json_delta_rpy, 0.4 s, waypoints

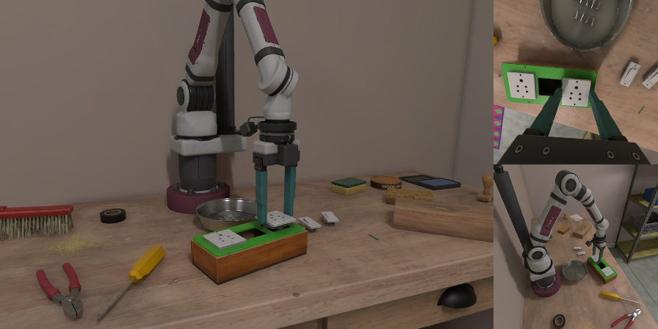R 346 29 957, 0 0 -100, -13 99 0, 53. Camera 898 -316 1185, -87 45 -20, 46 89 0

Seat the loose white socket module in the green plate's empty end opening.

{"arm": {"position": {"x": 0.2, "y": 0.1, "z": -18.7}, "rotation": {"roll": 0.0, "pitch": 0.0, "yaw": 0.1}, "grip": 0.54}}
